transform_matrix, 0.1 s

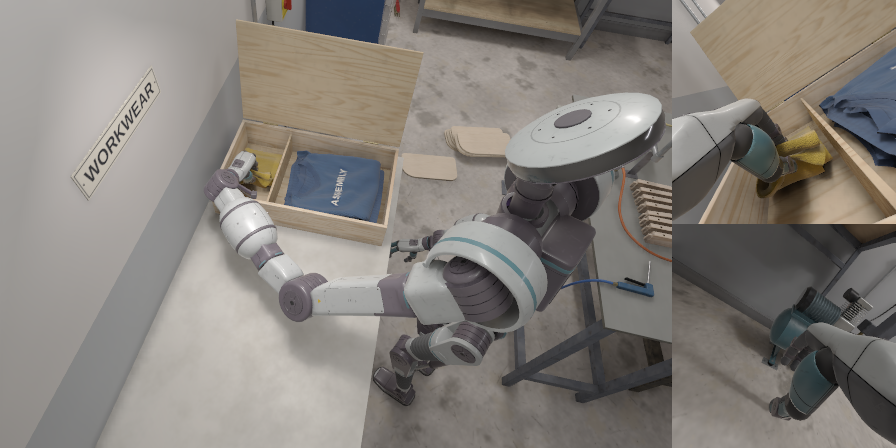R 351 -294 382, 17 9 -98, 88 43 20, 64, tips 21 16 153, 30 100 155, 5 101 155. L 856 119 946, 20 -35 -92, -46 79 -40, 4, tips 27 -39 155, 30 -65 155, 8 -63 154. Base. Camera 32 710 2146, 32 -44 -84, -75 -66 6
right matrix: -0.436 0.883 0.174 0.351 0.900 0.426 0.093 -0.294 0.008 0.197 -0.980 0.382; gripper: 0.064; thumb: 0.021 0.016 0.153; index: 0.030 0.100 0.155; middle: 0.005 0.101 0.155
left matrix: -0.866 -0.460 0.196 0.856 -0.500 0.792 -0.351 0.119 0.007 -0.402 -0.916 0.946; gripper: 0.004; thumb: 0.027 -0.039 0.155; index: 0.030 -0.065 0.155; middle: 0.008 -0.063 0.154
base: 0.000 0.000 0.000

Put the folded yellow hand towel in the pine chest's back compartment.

left matrix: -0.866 -0.462 0.190 0.854 -0.500 0.801 -0.330 0.121 0.000 -0.380 -0.925 0.941; gripper: 0.000; thumb: 0.026 -0.080 0.138; index: 0.028 -0.040 0.143; middle: 0.007 -0.052 0.148
